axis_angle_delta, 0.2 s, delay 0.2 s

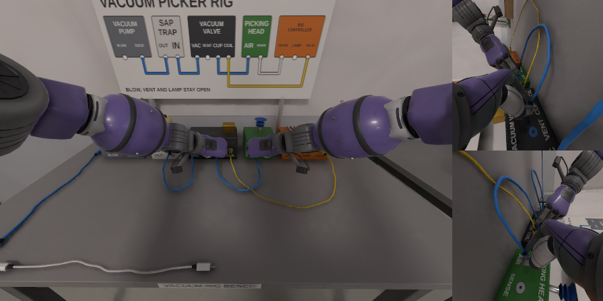R 736 -108 47, 77 0 -64, 1 100 0, 2, tips 15 35 124, 16 59 125, 7 45 62, -10 43 56. L 737 34 47, 77 0 -64, 0 100 0, 2, tips 15 -35 124, 16 -59 125, 6 -45 63, -11 -43 56. Base. Head 0 31. Camera 215 0 377, 86 0 -51, 0 -100 0

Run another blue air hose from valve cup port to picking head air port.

right position: 0.4 0.0 0.1; rotation: -0.28 -0.12 -0.95 0.1; gripper: 0.0; thumb: 0.1 1.3 -0.4; index: 0.2 -1.2 -0.4; middle: 0.0 0.0 0.0; ring: 0.0 -0.1 0.1
left position: 0.4 0.0 0.0; rotation: 0.44 -0.11 0.89 0.1; gripper: 0.0; thumb: 0.1 -1.5 -0.5; index: 0.2 1.3 -0.4; middle: 0.0 0.0 0.0; ring: 0.0 0.0 0.0
base: 0.0 0.0 0.0
